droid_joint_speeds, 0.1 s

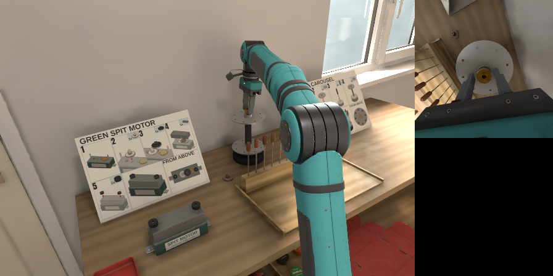R joints 15 19 68 6 94 78, 821 -186 235, 1 11 -99, 100 -6 0, 42. Base. Camera -115 295 651, 85 -27 -46, -34 -94 -8

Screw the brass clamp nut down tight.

[-0.05, -0.02, 0.02, -0.15, -0.05, -1.37, 0.62, 0.000, 0.000, 0.00]
